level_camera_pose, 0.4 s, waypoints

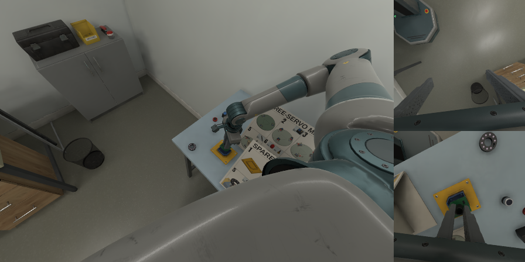R 155 703 364, 0 100 0, -16 0 99, 19. L -654 348 77, 0 100 0, -90 0 -43, 128. Base. Head -25 57. Camera 781, 0 84 54, 100 0 0
R539676341500600500484500599019 L337587269500600500410500457128 B500500500 E500500

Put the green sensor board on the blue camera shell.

R538680340500600500484500599000
